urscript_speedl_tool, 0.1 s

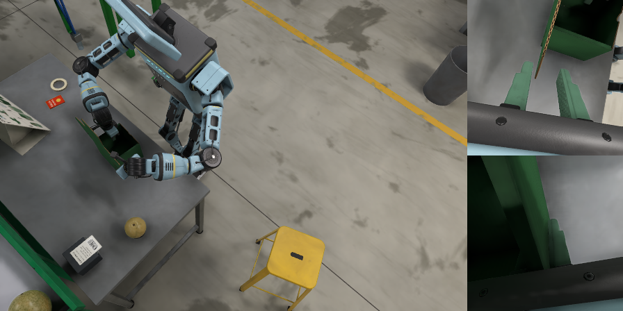R -502 1574 908, 0 100 1, -71 -1 71, 9. L -362 1373 647, -43 82 38, 64 -3 77, 30. Base. Camera 1647, 8 88 47, 100 -9 0

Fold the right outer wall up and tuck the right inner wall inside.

speedl(in_tool([0.098, 0.005, -0.031, 0.00, 0.00, -0.11]), a=5) # right
rq_move(238) # right
speedl(in_tool([-0.004, 0.000, -0.008, 0.00, 0.00, 0.00]), a=5) # left
rq_move(185) # left
set_base([0.000, 0.000, 0.00])
